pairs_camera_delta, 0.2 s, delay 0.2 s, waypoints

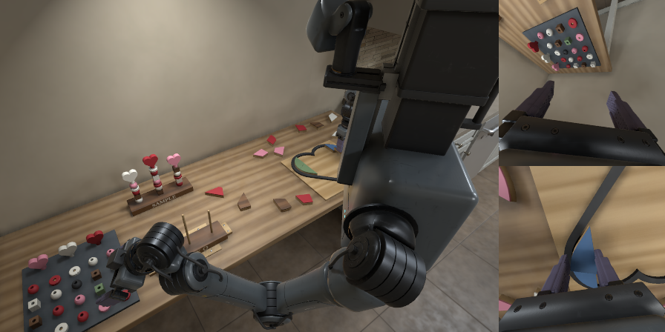R 468 -93 1423, 1 77 64, -84 35 -42, 44. L -310 254 647, -69 50 53, -1 73 -69, 94. Base. Camera 903, -1 -77 -64

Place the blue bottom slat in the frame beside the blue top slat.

R: position x=-1 y=+2 z=+0 rotation rx=+0.0 ry=+0.7 rz=+0.6 grip=-8 | L: position x=+0 y=+0 z=+0 rotation rx=-0.1 ry=+0.6 rz=-0.5 | base forward=+0 left=+0 turn_left=+0.0
